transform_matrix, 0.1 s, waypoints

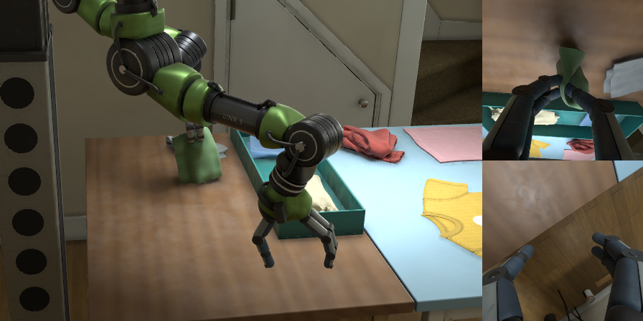R 361 -451 122, 27 0 -96, 87 -42 25, 90, tips 0 -54 146, 12 53 147, -12 53 146. L 256 137 124, 14 -3 -99, 3 100 -2, 0, tips 0 8 145, 12 -8 147, -12 -8 146. Base. Camera 34 -1543 788, 18 90 -39, 98 -18 4
right matrix: 0.402 0.874 0.272 0.361 0.908 -0.419 0.003 -0.451 0.116 0.246 -0.962 0.122; gripper: 0.090; thumb: 0.000 -0.054 0.146; index: 0.012 0.053 0.147; middle: -0.012 0.053 0.146
left matrix: -0.990 0.031 0.136 0.256 0.027 0.999 -0.028 0.137 -0.136 -0.024 -0.990 0.124; gripper: 0.000; thumb: 0.000 0.008 0.145; index: 0.012 -0.008 0.147; middle: -0.012 -0.008 0.146
base: 0.000 0.000 0.000

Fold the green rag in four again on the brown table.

right matrix: 0.402 0.874 0.272 0.361 0.908 -0.419 0.004 -0.451 0.117 0.246 -0.962 0.121; thumb: 0.000 -0.054 0.145
left matrix: -0.990 0.032 0.136 0.256 0.027 0.999 -0.032 0.120 -0.137 -0.028 -0.990 0.108; thumb: 0.000 -0.006 0.139; index: 0.012 0.002 0.143; middle: -0.012 0.002 0.142
base: -0.001 0.000 0.000
